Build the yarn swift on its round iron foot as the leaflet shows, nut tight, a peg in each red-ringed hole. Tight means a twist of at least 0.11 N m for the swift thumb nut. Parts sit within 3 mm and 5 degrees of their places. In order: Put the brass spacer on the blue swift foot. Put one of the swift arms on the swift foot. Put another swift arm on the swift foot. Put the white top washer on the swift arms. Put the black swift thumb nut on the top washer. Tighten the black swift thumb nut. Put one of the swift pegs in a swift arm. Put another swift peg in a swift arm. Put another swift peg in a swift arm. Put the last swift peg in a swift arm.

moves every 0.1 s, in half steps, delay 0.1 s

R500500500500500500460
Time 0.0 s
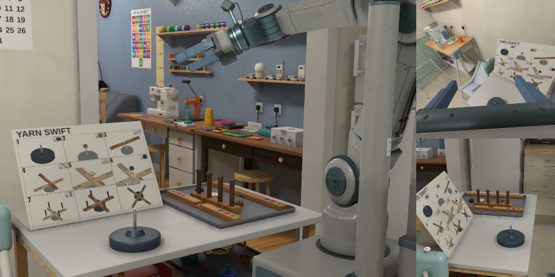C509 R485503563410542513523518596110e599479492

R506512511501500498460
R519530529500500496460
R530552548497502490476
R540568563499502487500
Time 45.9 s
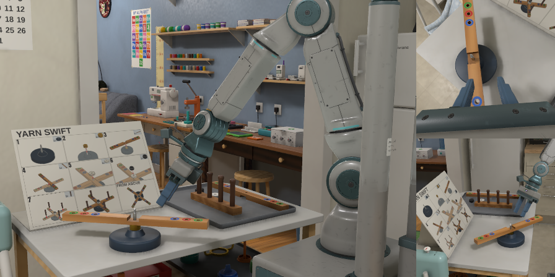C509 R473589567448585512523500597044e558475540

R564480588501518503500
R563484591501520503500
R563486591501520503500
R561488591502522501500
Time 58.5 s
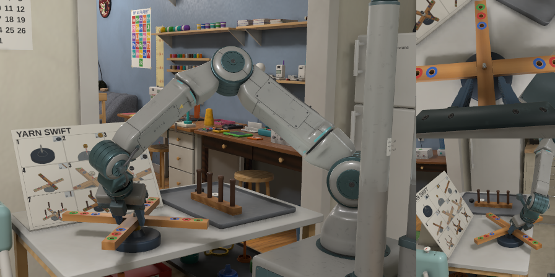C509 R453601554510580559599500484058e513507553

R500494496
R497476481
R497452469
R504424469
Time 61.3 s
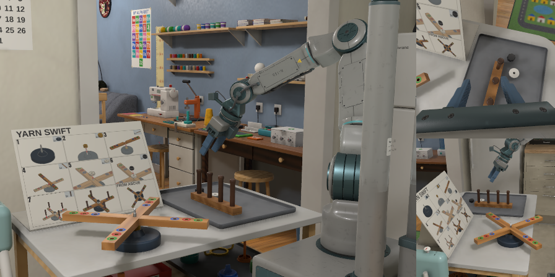C509 R501573647454584530554500584058e598491586

R531546585501476498500
R523550572500484500500
R516550558500492500500
R510548547
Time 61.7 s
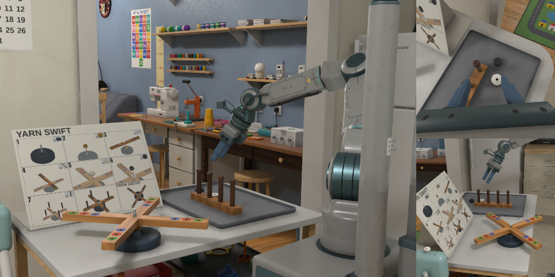C509 R508582665450584521538500592058e607511603

R504540534
R503524519500500500500
hold
hold
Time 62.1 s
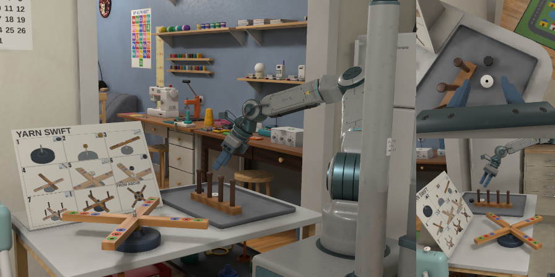C509 R509591672450584520537500593058e606519608

hold
hold
R497504501
R488524502
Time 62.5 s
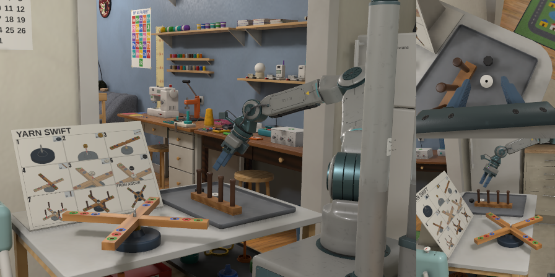C509 R509591672450584520537500593058e606519608

R481550505
R480570507
R485576505
R493570502
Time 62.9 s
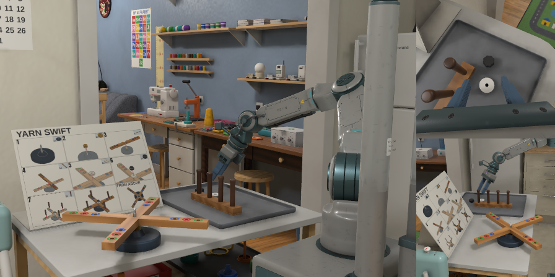C509 R506602673450584520537500593058e603523611

R498560499
R500548500
R500536500
R500520500
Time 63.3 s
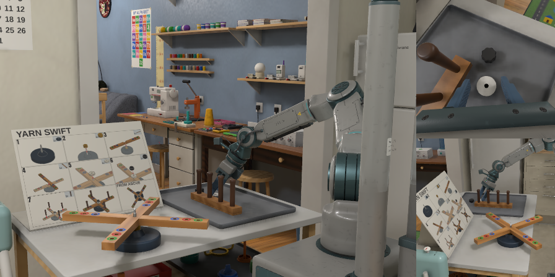C509 R505614673450584520537500593058e601529615

hold
hold
hold
R500500500500500500460
R500500500500500500460
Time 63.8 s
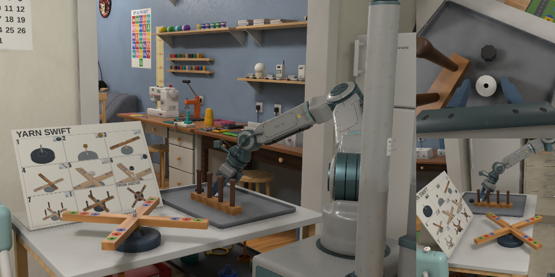C509 R505615673450584520537500593058e601530615

R500500500500500500460
R500500500500500500490
R500500500500500500490
R500500500500500500490
R500486500
R500460500
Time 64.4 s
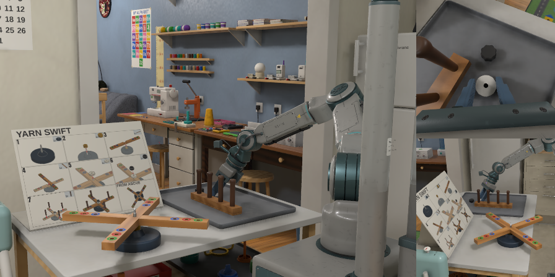C509 R505615673450584520537500593038e601530615

R502432494
R503410488501498498500
R505400476e513442467
R504398463500498500500e515438461
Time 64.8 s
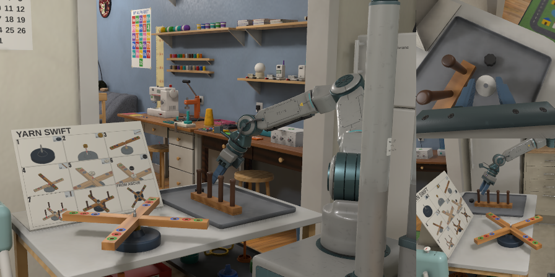C509 R505597671450584520536500593038e603521610

R505404448500496500500e519438456
R502414434e519438452
R497426419e517438446
R492440406498496499500e513438445
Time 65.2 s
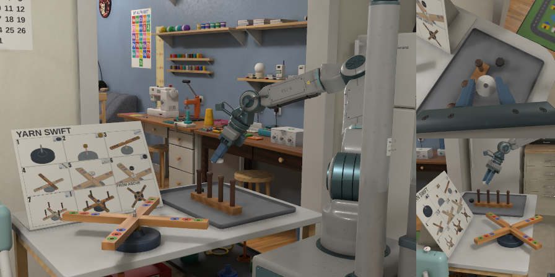C509 R506581660450584519535499594038e606510603

R484456399e504442446
R476470398499496502500e495446447
R468484395499496502500
R462492395
